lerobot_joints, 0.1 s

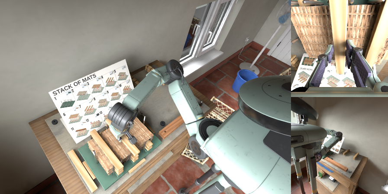R joints 16 115 -69 118 -66 107 -73, 506 256 163, 19 -15 -97, 2 99 -15, 29. Torso joints 620. Base. Camera 193 493 891, 43 -49 -76, -66 -74 11
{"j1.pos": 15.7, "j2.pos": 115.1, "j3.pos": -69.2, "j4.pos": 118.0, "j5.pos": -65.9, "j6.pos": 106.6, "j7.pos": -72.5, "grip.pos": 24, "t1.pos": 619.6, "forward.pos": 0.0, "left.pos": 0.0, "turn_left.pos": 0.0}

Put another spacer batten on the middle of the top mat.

{"j1.pos": 15.7, "j2.pos": 114.3, "j3.pos": -70.3, "j4.pos": 119.1, "j5.pos": -67.0, "j6.pos": 105.6, "j7.pos": -71.9, "grip.pos": 0, "t1.pos": 619.6, "forward.pos": 0.0, "left.pos": 0.0, "turn_left.pos": 0.0}
